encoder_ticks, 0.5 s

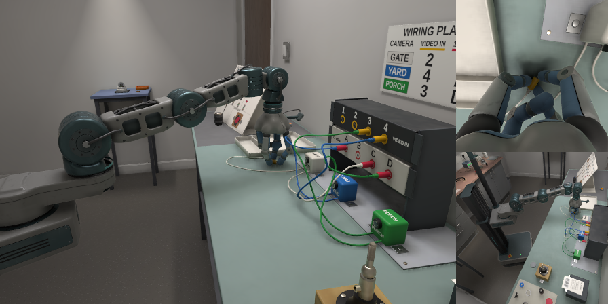R joints 14 -4 73 12 10 94 136, 752 -150 20, 0 1 -100, -92 -39 -1, 12, tips 0 -15 158, 30 0 157, 0 16 158, 24 0 98. Torso joints 532. Base. Camera 63 -824 393, 57 75 -34, 79 -61 -3
2211,2005,2882,2190,2165,3123,3596,12,0,-15,158,30,0,157,0,16,158,24,0,98,532,0,0,2048

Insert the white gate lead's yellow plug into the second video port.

2211,2005,2882,2190,2165,3123,3596,0,0,-4,155,32,0,157,0,11,158,24,0,98,532,0,0,2048
